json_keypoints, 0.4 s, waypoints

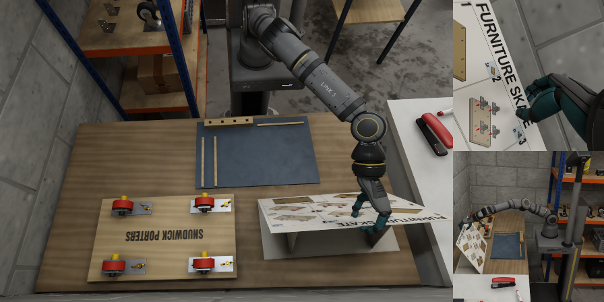R 726 194 264, 39 -24 -89, 89 33 30, 25, tips 13 21 104, 20 60 105, 6 57 105. Base. Camera 844 -85 890, -44 -4 -90, 1 100 -5
{"arm": {"points": [679.5, 223.1, 370.9, 706.1, 186.4, 257.5, 746.7, 201.3, 271.3], "thumb": [12.8, 20.7, 104.5], "index": [19.6, 60.4, 105.4], "middle": [5.5, 57.2, 105.2]}, "base": [0.0, 0.0, 0.000]}

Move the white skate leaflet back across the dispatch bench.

{"arm": {"points": [683.6, 221.9, 362.4, 713.5, 186.1, 250.1, 748.6, 199.2, 262.2], "thumb": [12.9, 27.0, 104.5], "index": [20.2, 60.3, 105.3]}, "base": [0.2, 0.0, 0.000]}
